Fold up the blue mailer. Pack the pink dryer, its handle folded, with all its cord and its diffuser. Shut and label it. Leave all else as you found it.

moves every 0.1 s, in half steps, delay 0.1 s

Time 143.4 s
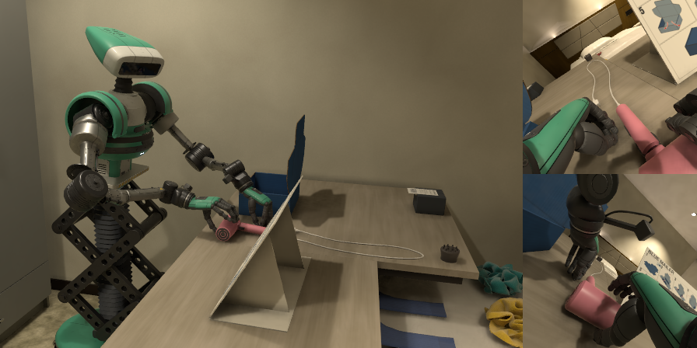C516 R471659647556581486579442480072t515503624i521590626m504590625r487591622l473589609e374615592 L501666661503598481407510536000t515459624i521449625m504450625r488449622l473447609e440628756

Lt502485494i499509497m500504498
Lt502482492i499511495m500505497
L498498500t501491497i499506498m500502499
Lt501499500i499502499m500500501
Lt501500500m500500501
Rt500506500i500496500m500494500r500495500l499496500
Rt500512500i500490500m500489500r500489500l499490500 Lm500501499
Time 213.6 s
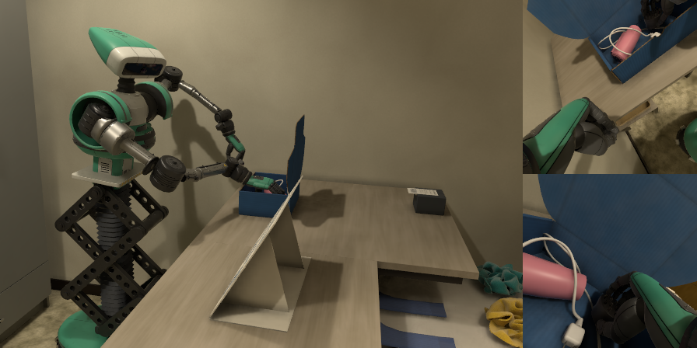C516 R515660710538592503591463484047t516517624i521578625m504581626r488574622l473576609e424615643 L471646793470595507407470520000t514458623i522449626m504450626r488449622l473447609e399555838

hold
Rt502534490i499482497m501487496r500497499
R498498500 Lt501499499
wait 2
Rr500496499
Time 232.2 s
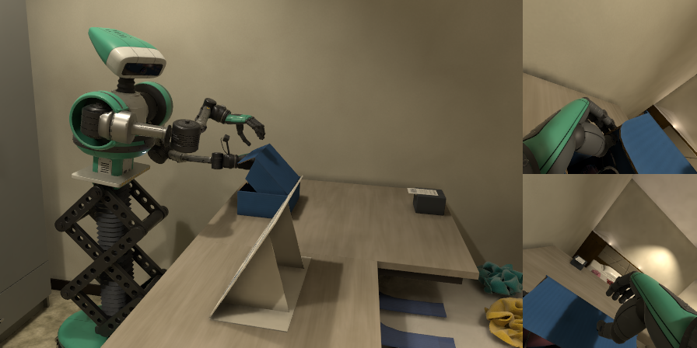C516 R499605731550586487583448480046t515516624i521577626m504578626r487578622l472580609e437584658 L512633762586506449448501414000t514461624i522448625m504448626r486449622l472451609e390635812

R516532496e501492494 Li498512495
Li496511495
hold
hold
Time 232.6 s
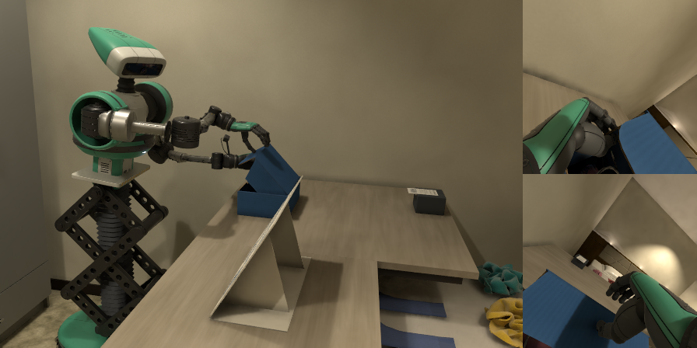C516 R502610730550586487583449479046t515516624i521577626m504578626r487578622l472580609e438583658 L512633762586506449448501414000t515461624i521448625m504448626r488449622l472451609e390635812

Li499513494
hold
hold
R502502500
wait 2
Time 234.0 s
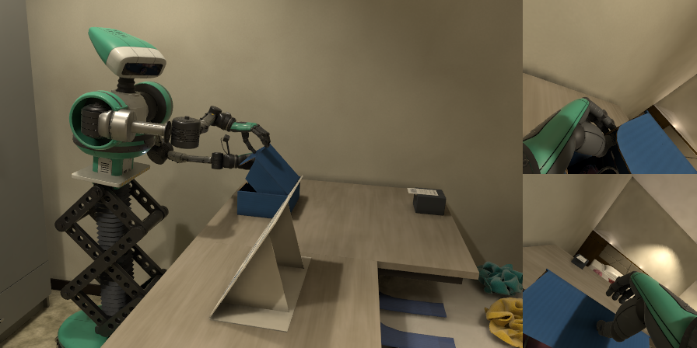C516 R502610730550586488583449479046t515517625i521577626m504578626r487578622l472580609e437583658 L512633762585506449448500414000t515462624i521447625m504447626r487448622l472451609e389636811

R498504500500502500500 L495500503t500501500i499498500m500498500r500498500l500497500e486506488
L491500504t500501500i500497500m500497500r501497500l500496500e481508487
R498502500 L475498516t500505500i500494500m500493500r501493500l499494500e459508483
L458496528t500511499i500489500m500488499r500487500l500483500e431506478
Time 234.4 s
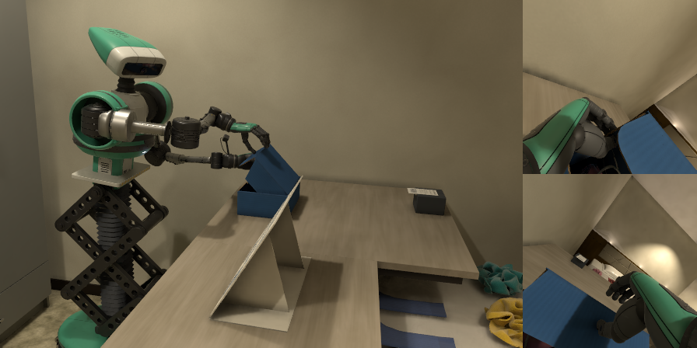C516 R501611730550586487583449478045t515518624i521577626m504578626r487578622l472580609e437584658 L510634764585507448448500415007t515466625i521444625m504443626r488444622l472447609e384638808

R499502498t499498500 L443494539t500513499i500488501m500488500r500490499l500484500e412500473
R498504500498502500500t499498500 L441494545502502500500t500511499m500492500r499491499e409494475
R500514500499502498500 L463494555502510500500t500506499l501494500e436482500
R500528500498500491500 L495490561501520502500t500499501e477468540
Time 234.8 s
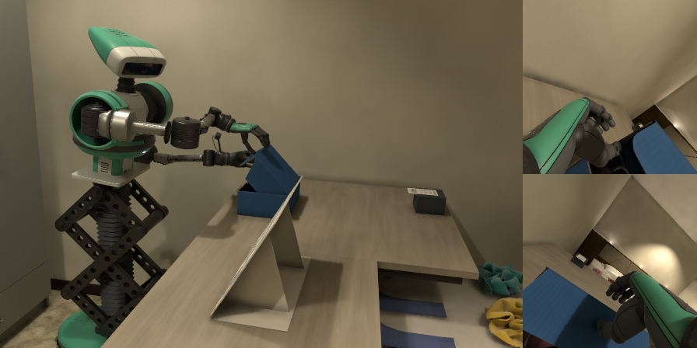C516 R501611730550586487583448478045t515517624i521577626m504578626r487578622l472580609e437584658 L500633771585508447447500415031t515478624i521433626m504432626r488433621l472432609e368636805

R494546500496500483500 L537486563503532505500t500496501e532442593
R484562504492500473500e492556508 L569480559506542508500e577414625
R478564507491500469500t500499501e484574513 L592466542514544512500t500497500e614380635
R475564508492500467500e480582513 L596458520519538515500e631356616
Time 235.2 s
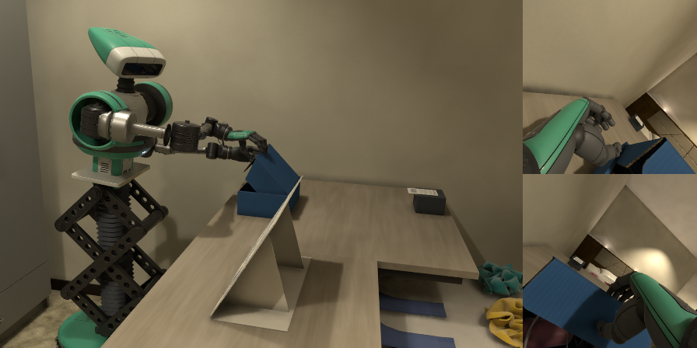C516 R499620730561578484575437480047t514516624i521578626m504578626r487578622l472580609e436593659 L508630782569512429428500430029t515476625i521432626m504432626r487432621l473430610e381621826

R476560506492500465500m500499500e477572517 L571464506517526513500e603380574
R478560505492500467500e477566519 L535482501510512509500
R481550503493500478500t501499500e480552515 L510498501
R483536504498500493500e482540508 L502502500
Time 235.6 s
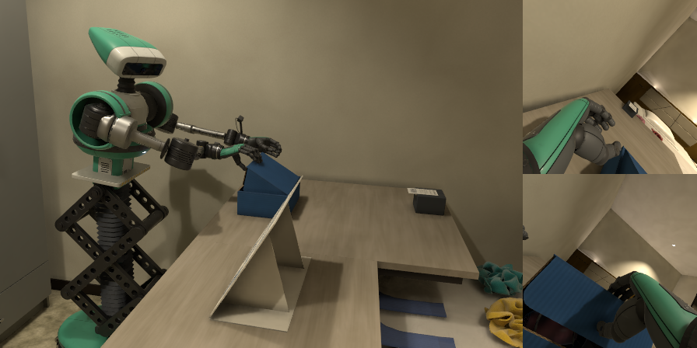C516 R495631731576562480560421484047t514516625i521578626m504578626r487578622l472580609e432606662 L519625784556524420418500443028t515475624i521432626m504432626r487432621l473429610e394604836

R489518503506500518500m500499499e483534496
R494502500512502540500t501500500e482536489
R494500499515500555500t501501500i500498499m500498499
R494506500514500557500
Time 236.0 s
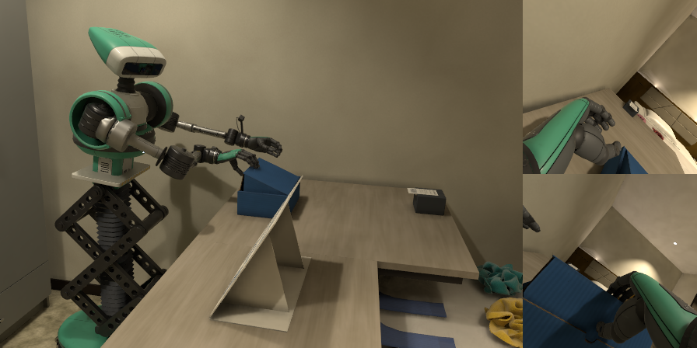C516 R493635732565574483571433480048t515515625i521579626m504579625r487578622l472580609e428612661 L520625784556524421418500442028t515475624i521432626m504432626r487432621l473430610e394604836

R493516502513498553500t500501500m500497500e500496498
R491528502511500544500i500498500e509482498
R491534502509500531500e512476495
R493538502505500520500i500500501e507490498
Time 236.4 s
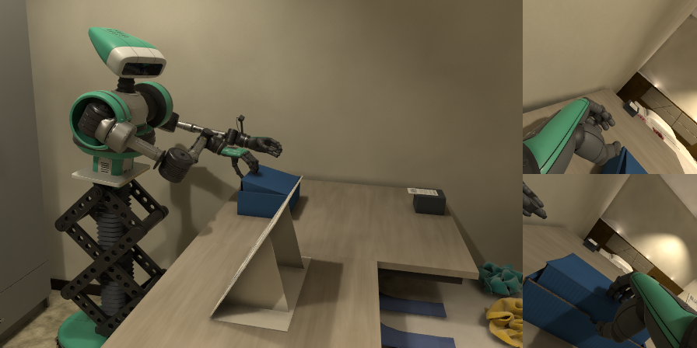C516 R490639732536593490590463476047t515516625i521577625m504579625r487578622l472580609e429610660 L520625784556524421418500442028t515475624i521432626m504432626r487432621l473430610e394604836

R496530501503500511500
R498520500m500496500
R500490500e507486498
R500462500e517464496
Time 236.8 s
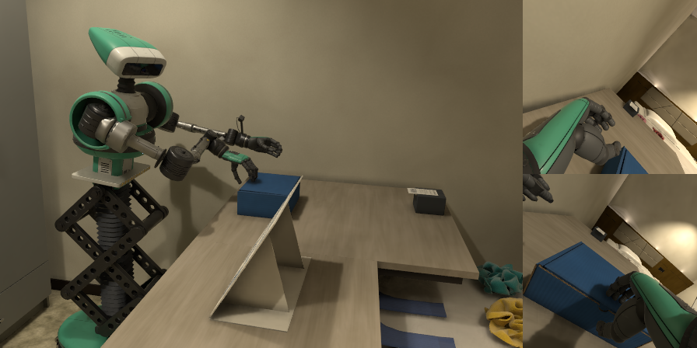C516 R489645733530595492592469475046t515516625i521577626m504577625r487578622l472580609e430610660 L520625784556524421418500442028t515475624i521432626m504432626r487432621l473430610e394604836

R500432500m500500499e524446496
R500418500m500502500e528428495
R500436500m500503500e521438497
R500470500
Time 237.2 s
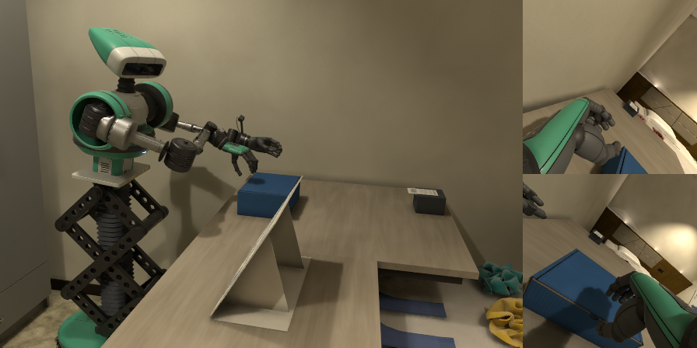C516 R489631733530595492592469475045t515516625i521577626m504576625r487578622l472580609e435597659 L520625784556524421418500442028t515475624i521432626m504432626r487432621l473430610e394604836

hold
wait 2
Ri500501500
Rt500495501i499507501m500492497r500496499l500499500
Rt500486501i497517501m501475482r501479490l502488499
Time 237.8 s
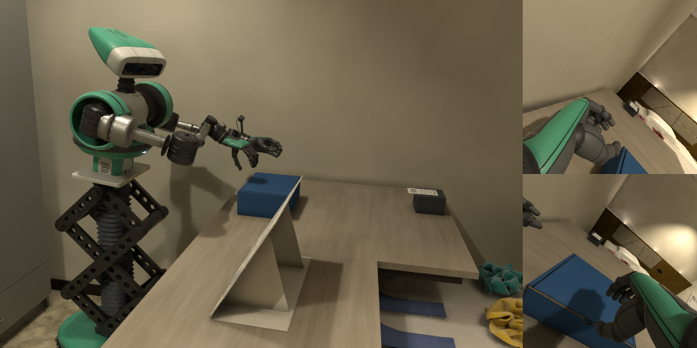C516 R489630733530595492592469475046t515516625i521577626m504577625r487578622l472580609e435597659 L520625784556524421418500442028t515475624i521432626m504432626r487432621l473430610e394604836

Rt500477500i495521500m501470466r502464470l505467487
Rt500477498i495520498m502476455r502467454l506460465
Ri497513497m501489470r502483459l504472454
Rm501497484r501497474l502490467
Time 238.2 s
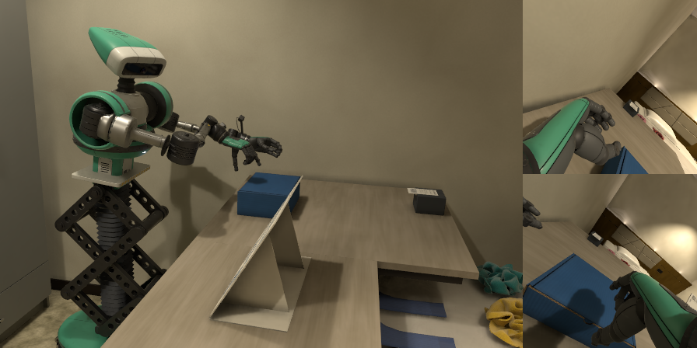C516 R489630733530595492592469475066t515492624i516601625m505545584r489540584l478542586e435597659 L520625784556524421418500442028t515475624i521432626m504432626r487432621l473430610e394604836

Rm500499494
Rr500500495
R493486486t500508501i500496501m500500498l500501496e504484483
R478454451t500514502i500490502e508460446
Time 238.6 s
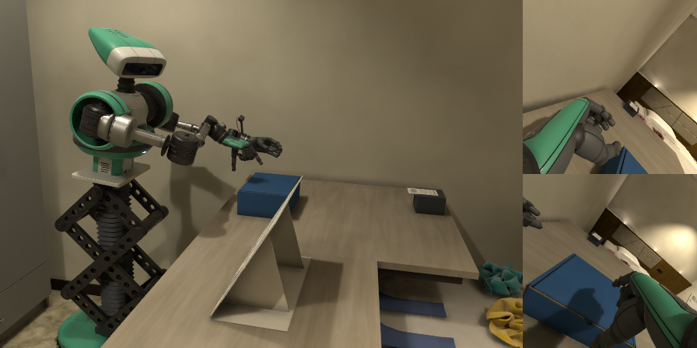C516 R489629732529595492592470475069t515490623i516605624m506543574r490540567l479538562e435596658 L520625784556524421418500442028t515475624i521432626m504432626r487432621l473430610e394604836

R466426417t500516501i500487501e502454414
R459414401t500513500i500486500e492462403
R463420395t500510500i500489500e486456403
R476432391498506500500t500512500i500488500e479446404
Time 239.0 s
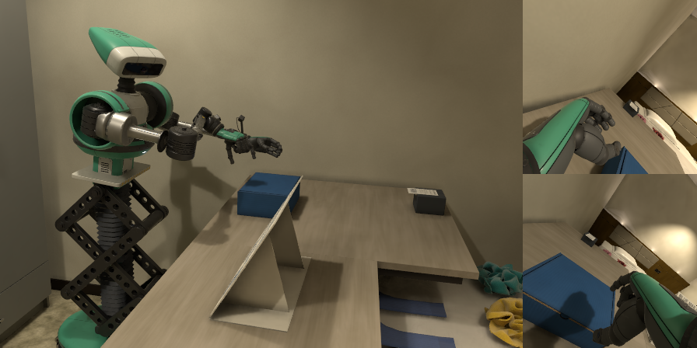C516 R482616717530595492592469475045t515506624i516589625m506543574r490540566l479539559e434587640 L520625784556524421418500442028t515475624i521432626m504432626r487432621l473430610e394604836

R493446383494512499500t500514500i500487500e471454406
R512460371492520498500t500512500i500488500e463472412
R525474364490524498500t500501500i500498500e459484419
R534482360491528496500t501511498i501488498m500500498r500501498l500500499e455488425
